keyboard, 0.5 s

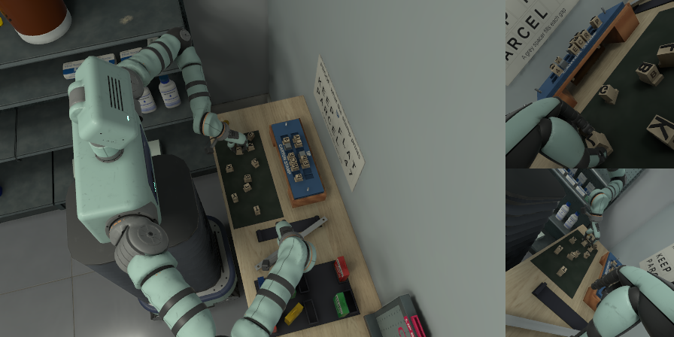R 36 1143 356, 0 100 0, -16 0 99, 60, tips 13 -11 103, 13 88 104, 5 36 63. L -103 1298 740, 0 100 0, -99 0 -10, 7, tips 13 -25 104, 13 -52 105, 5 -37 60. Base. Camera 1321, -4 89 45, 100 4 0

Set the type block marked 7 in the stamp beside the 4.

L> d20 r58 w3 q1 x7 middle 0 0 -4
